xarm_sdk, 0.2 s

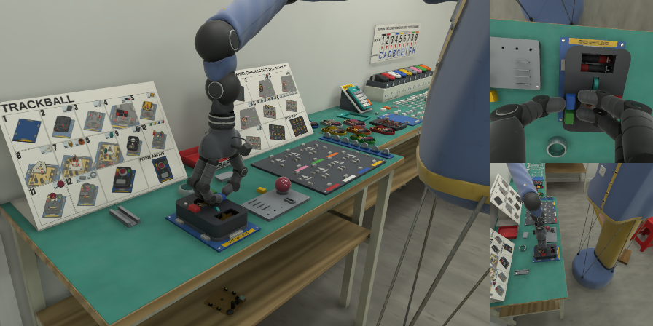R 585 -6 45, 1 3 -100, 31 95 3, 18, tips 0 -21 159, 15 19 160, -15 19 160. Camera 165 733 483, 40 -83 -38, -90 -44 3
arm.set_servo_cartesian([585.3, -5.5, 45.1, 178.3, 0.3, 161.9])
arm.set_gripper_position(99)
arm.move_thumb(0.0, -21.0, 158.5)
arm.move_index(15.2, 19.3, 160.3)
arm.move_middle(-15.2, 19.3, 160.3)

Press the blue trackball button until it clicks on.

arm.set_servo_cartesian([584.9, -4.9, 46.9, 178.3, 0.3, 162.0])
arm.move_thumb(0.0, -20.9, 158.5)
arm.move_index(15.2, 18.7, 160.3)
arm.move_middle(-15.2, 18.7, 160.3)
